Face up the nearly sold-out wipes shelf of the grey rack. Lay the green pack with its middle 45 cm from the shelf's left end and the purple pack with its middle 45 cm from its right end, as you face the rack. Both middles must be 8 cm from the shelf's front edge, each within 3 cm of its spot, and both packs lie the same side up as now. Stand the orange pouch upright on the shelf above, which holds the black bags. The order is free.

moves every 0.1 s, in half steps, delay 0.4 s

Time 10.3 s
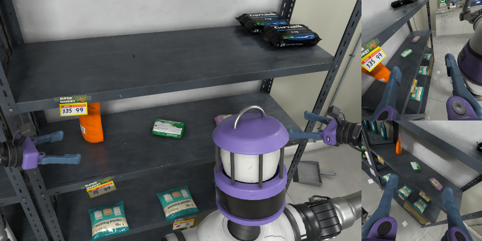C539 R599652439433535565568493573100e677701410 L431649404574536557562497421100e400700337

hold
R499504506
R497512519
R493524539
R489538562498498499494
R486548577496500498500
R484554585496502498490
R485556587496502498500
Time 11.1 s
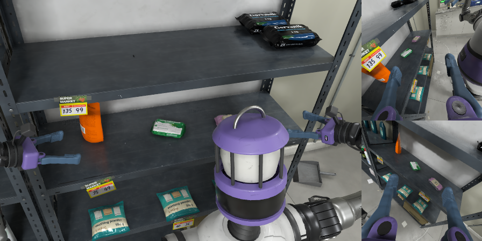C539 R598654442433535565568493573100e677702410 L431649404574536557562497421100e400700337

R484556589496504498490
R484558589495508497500
R484558589495508497489
R482558588495510497500
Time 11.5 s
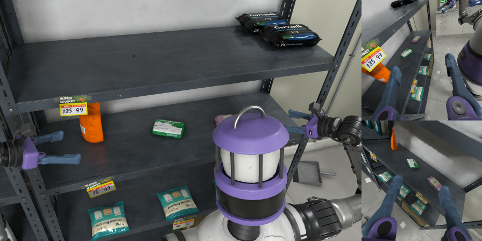C539 R595665460433538564567494574084e674710411 L431649404574536557562497421100e400700337

R482558588493514496490
R482558588491516495500e482490538
R482558588491518495494e459518555
R480558589489520494500e444530563
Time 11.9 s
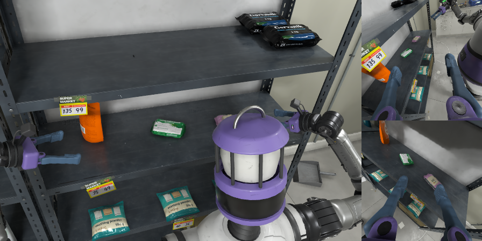C539 R591678480437542565570495571063e674710411 L431649404574536557562497421100e400700337

R478558588488522493500e433530566
R476554587486522492500
R477554590484524492500
R477554590484526492500
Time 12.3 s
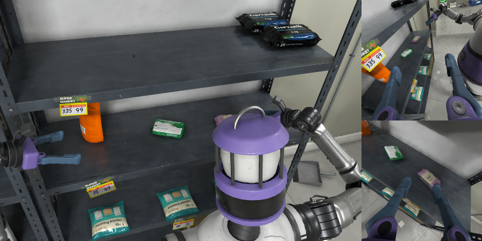C539 R587691499447549569578497562047e670709419 L431649404574536557562497421100e400700337

R475552589483528493500
R475548584480528494500
R476544578480528494500
R482534563487522495500
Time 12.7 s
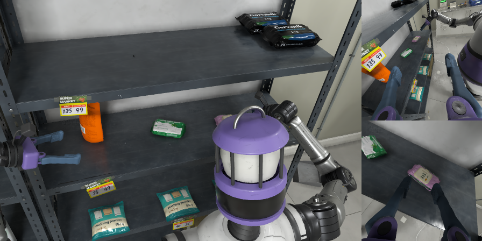C539 R582704519462560570588499548047e654714433 L431649404574536557562497421100e400700337

R487520541492514498500
R496508520496510500500
R501500507
R499500502
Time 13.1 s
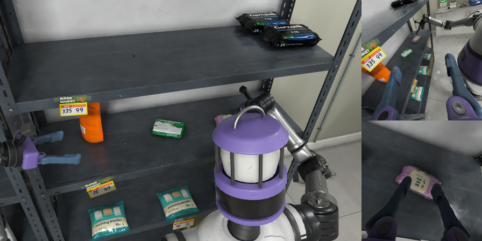C539 R576715537479572566595500531047e635713445 L431649404574536557562497421100e400700337

hold
hold
R500504504
R502514510
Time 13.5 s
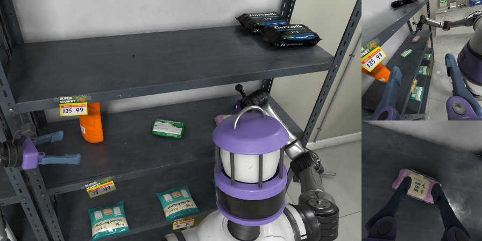C539 R575717541483574565597500525047e629712448 L431649404574536557562497421100e400700337

R499532520
R497550528
R496552525
R498544512
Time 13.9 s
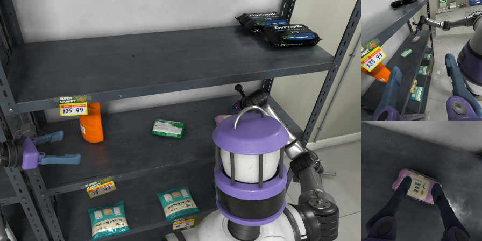C539 R575717541483574565597500525047e629712448 L431649404574536557562497421100e400700337

R500532504
R500526500
R500518500
hold
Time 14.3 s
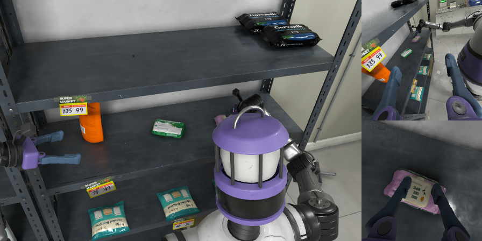C539 R574728547483574565597500525047e626714448 L431649404574536556562497421100e400700337

hold
R499510497
R494510490496498498500
R486512479496496498500
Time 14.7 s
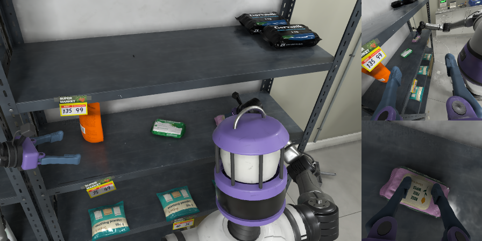C539 R574731547483573566597500525047e626716447 L431649403574536557562497421100e400700337

R473510465496494498500
R465512452496490500500
R461512445496488500500
R459512442495490497500
R457512441495490497500
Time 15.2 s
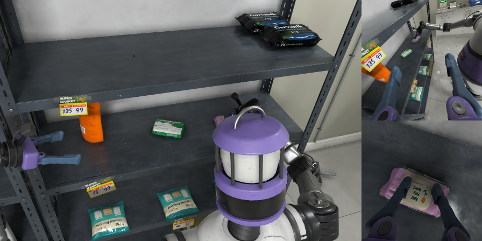C539 R573731545482574565596500526047e627716447 L431649404574536557561497421100e400700337

R457512441495488497500e495518493
R459512442495488497500
R458512443494490499500
R458512443494490499500
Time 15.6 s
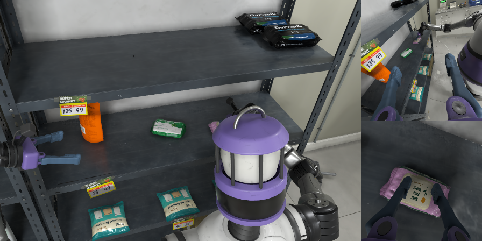C539 R565731533478574563594500533047e629719445 L431649404574536557561497421100e400700337

R461512445495490497500
R471512457495492497500
R479512471496494498500
R488512484
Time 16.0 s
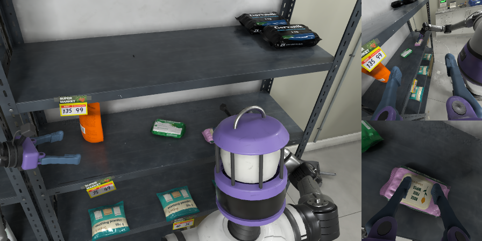C539 R556731521474576560591500540047e628722443 L431649404574536557561497421100e400700337

hold
hold
R498498499
R496484500
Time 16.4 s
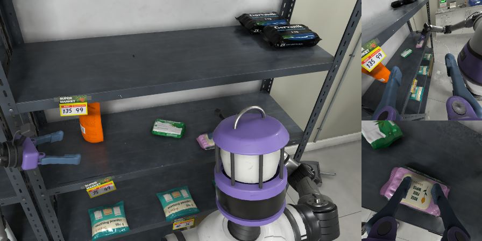C539 R550731512471577557589500545047e627724443 L431649404574536557561497421100e400700337

R485456503
R467440507
R438458514504498502500
R411486523505498503500
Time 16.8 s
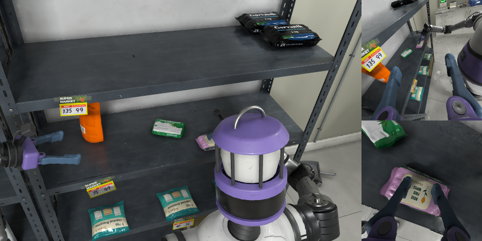C539 R549731512471578556589500546047e627723443 L431649404574536556561497421100e400700337

R398496525505498503500
R396490524507498504500
R397486522507496504500
R400486521509496505500
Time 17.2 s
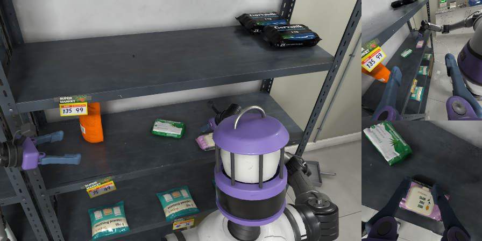C539 R539721514470577557588500547047e619718448 L431649404574536557562497421100e400700337

R405490522509496505500e432464504
R416494521509496505500e440466502
R440496515507498504500e456478497
R463498510504498505500e478484499
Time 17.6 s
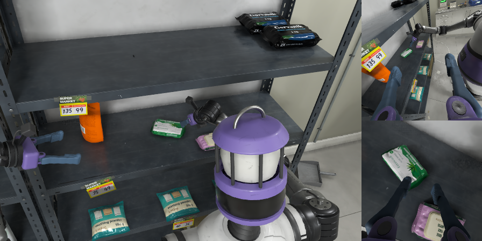C539 R516719519467574559587500549047e600714451 L431649404574536557562497421100e400700337

R484498505503498504500e495490502
hold
hold
hold
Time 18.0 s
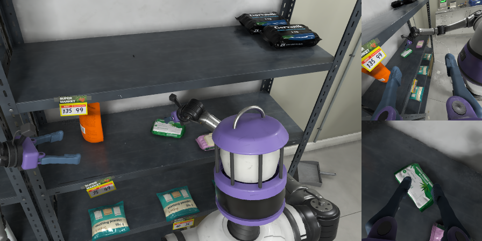C539 R500718523464570562586500551047e586707451 L431649404574536557562497421100e400700337

R496510507
R492524514
R488542523
R487554529502500501500
R490552522e487506495
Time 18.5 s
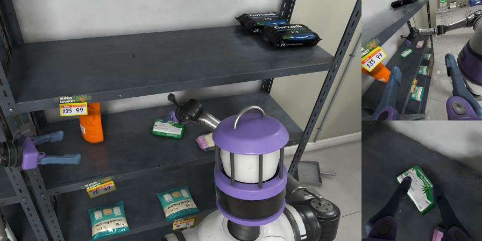C539 R499718523463569562586500551047e585705451 L431649404574536557562497421100e399700337

R494542511e498500499
R498530504e504502500
R502526501
hold
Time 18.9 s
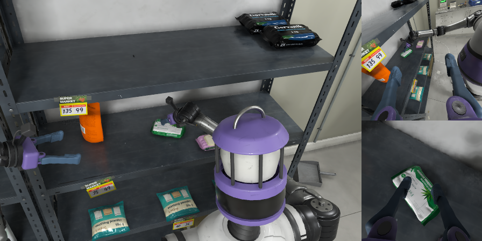C539 R496726528463569563586500551047e582707450 L431649404574536557562497421100e400700337

R502516501
hold
hold
hold
